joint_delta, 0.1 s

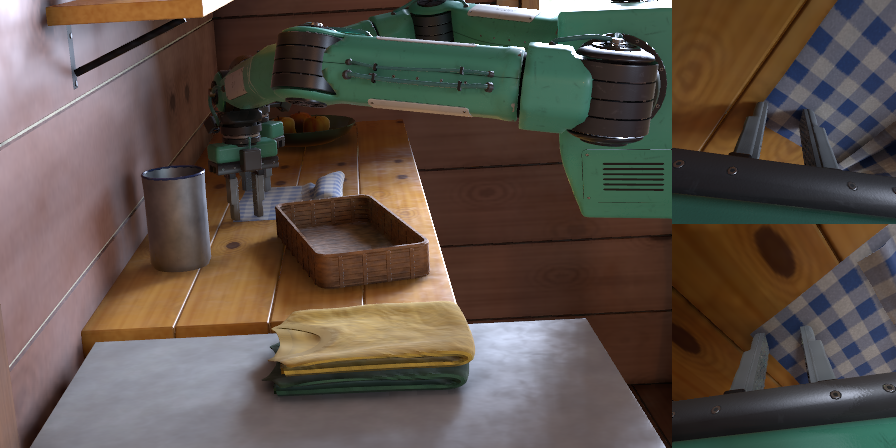R joints 98 26 -110 61 -76 78 -45, 760 -232 813, 1 0 -100, -98 22 -1, 32. L joints 98 4 -108 61 105 -79 8, 699 -26 813, 0 1 -100, -73 -69 -1, 32. Torso joints 488. Base. Camera -13 1717 1261, 29 -92 -25, -96 -29 -6

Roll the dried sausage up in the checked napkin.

R497503499509498495506493 L497499497507494506508493 B500500500
